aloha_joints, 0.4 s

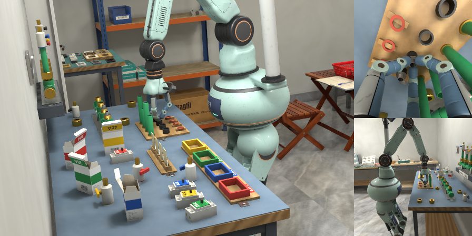R joints -15 28 130 -4 18 18, 356 101 45, 1 0 -100, 100 1 1, 10, tips 0 -12 146, 11 6 147, -12 7 147. Torso joints 319. Base. Camera 714 1767 574, -24 -92 -30, -96 27 -8
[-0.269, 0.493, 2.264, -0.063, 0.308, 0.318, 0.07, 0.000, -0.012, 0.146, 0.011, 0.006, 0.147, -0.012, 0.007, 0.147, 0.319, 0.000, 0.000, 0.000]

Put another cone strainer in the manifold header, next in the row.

[-0.247, 0.329, 2.235, -0.035, 0.502, 0.266, 0.00, 0.000, -0.004, 0.143, 0.000, 0.000, 0.141, -0.001, 0.000, 0.141, 0.319, 0.000, 0.000, 0.000]
